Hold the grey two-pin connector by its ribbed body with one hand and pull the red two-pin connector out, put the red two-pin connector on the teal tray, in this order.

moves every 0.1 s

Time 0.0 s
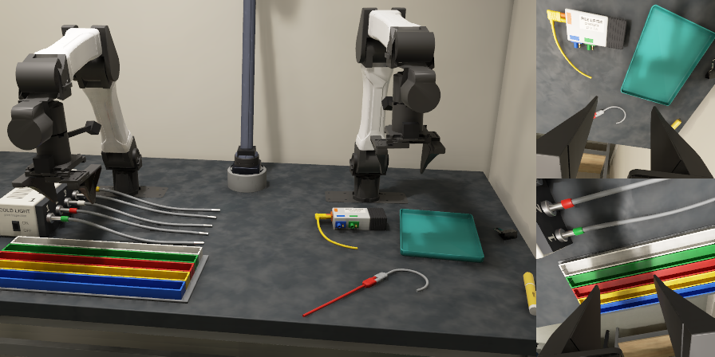C521 R406614519500600499600499494075 L566604533500600500600500494075

hold
R504500501498498501500 L499501498500501500500
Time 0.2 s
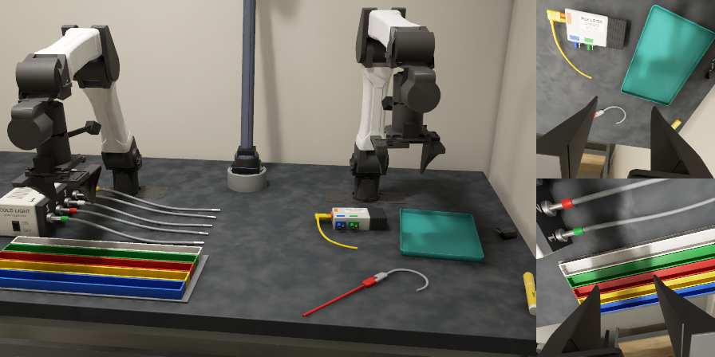C521 R406614519500600499600500495075 L566604533500600500600500494075

R509500501496494502460 L499503495500503500463
R518499502493489504460 L497506490500506500500
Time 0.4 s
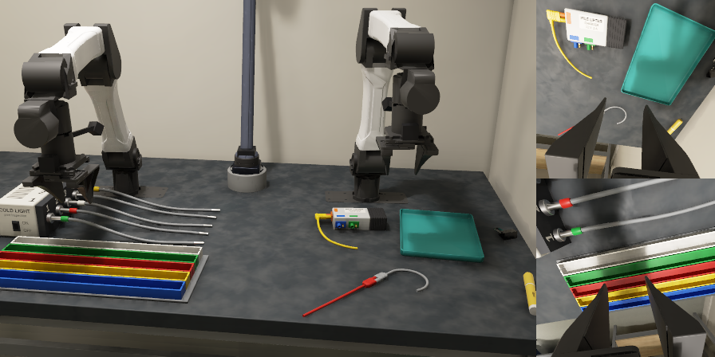C521 R408614519499600496600501499042 L565605532500600501600500492042

R527499502490486506479 L495509485500508500500
R533499503488484507500 L494511481500510500500
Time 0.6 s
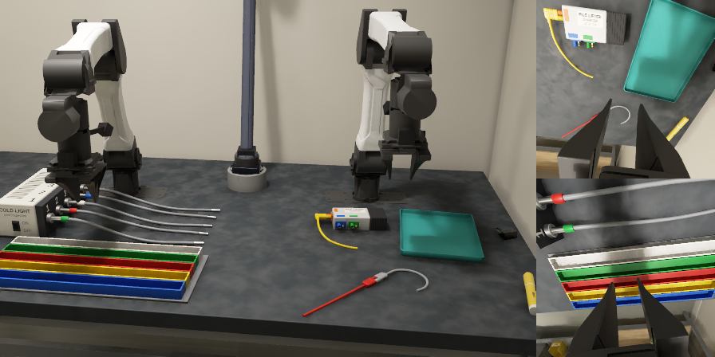C521 R414614520496599490600505508032 L564607529500600501599500487038

R537498504487482507500 L493511480500510500500
R538498505487482507500 L493512479499510500500
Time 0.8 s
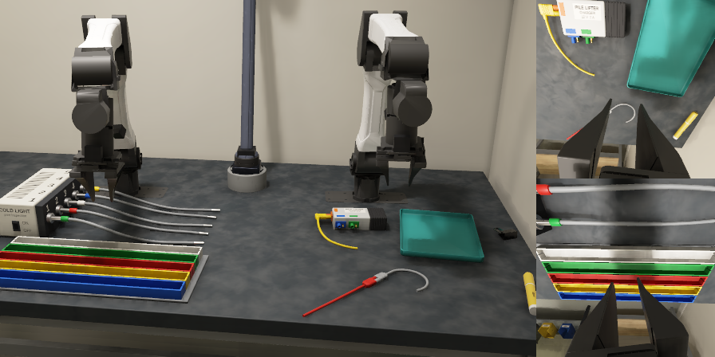C521 R421613520493598481598511519032 L563609526500600501598501481038

R538498506487482508500 L493513479499510500500
R538498505487483508500 L493513479500510499500
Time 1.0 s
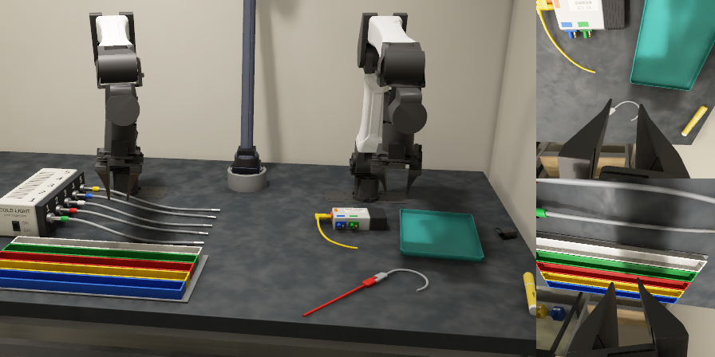C521 R428613521491596472594518529032 L562611522500600501597501474038

R538498504488482508500 L492512480500510499500
R538498504488482507500 L492512480500511500500
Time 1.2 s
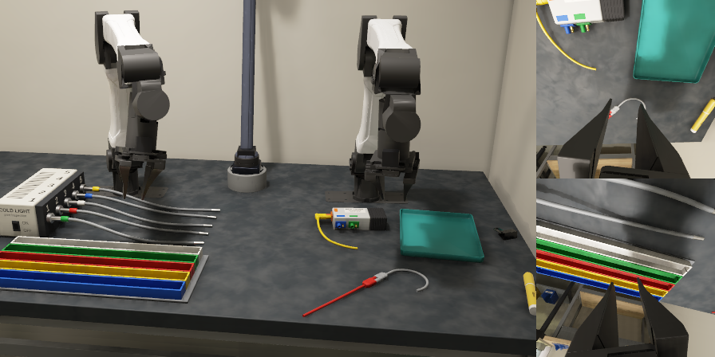C521 R436613522490593464589525538032 L560613518500600501595500468038

R538497505487482507500 L493512480500511500500
R538497506487483507500 L492513479500510500500
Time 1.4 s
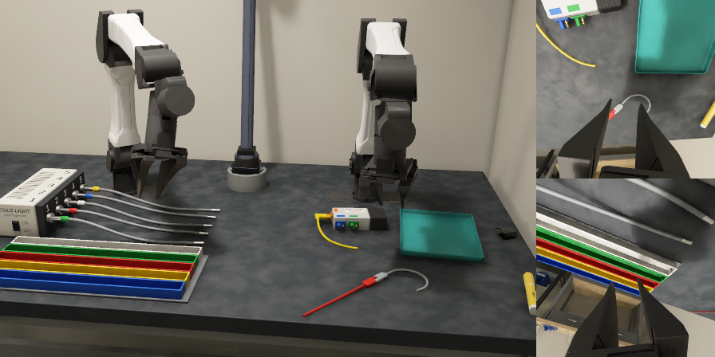C521 R443612523490589455583532545032 L559615515500600501592501462038

R539497506487483507500 L491513479499510500500
R539498505487482507500 L491513479499510500500
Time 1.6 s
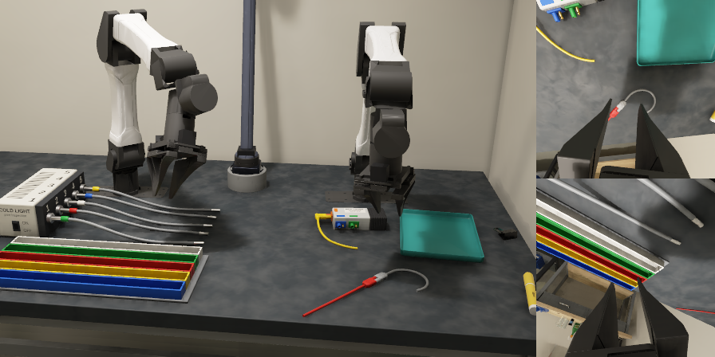C521 R450612524492585448576539551032 L557618511500600501590500456038

R540497505487482507500 L492512479500510499500
R540497505487482508500 L492512479500510499500
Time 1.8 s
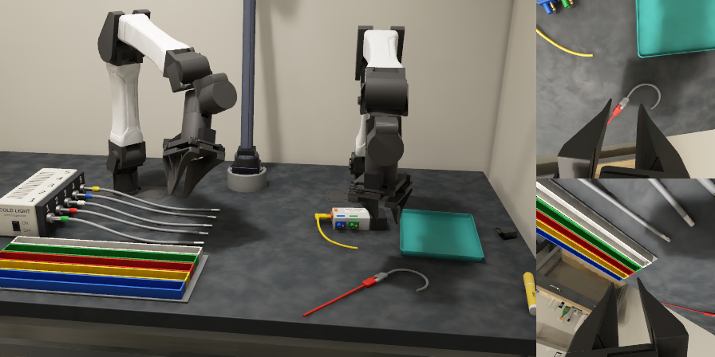C521 R458612525494580440568547556032 L555620508501600501587500451038

R540497505487483508500 L492512479500510500500
R540498505488483508500 L493513479500510500500
